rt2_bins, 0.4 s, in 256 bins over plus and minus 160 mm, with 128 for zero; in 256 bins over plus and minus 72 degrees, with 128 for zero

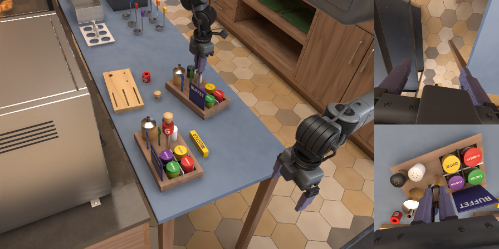R 230 -319 144, 0 0 -100, -15 99 0, 14. L 254 298 179, 0 0 -100, 0 -100 0, 94. Base. Camera 698 591 851, -30 -64 -71, -92 38 5

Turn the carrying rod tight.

0 128 128 128 128 128 128 165 128 128 128 128 128 128 0 128 128 128
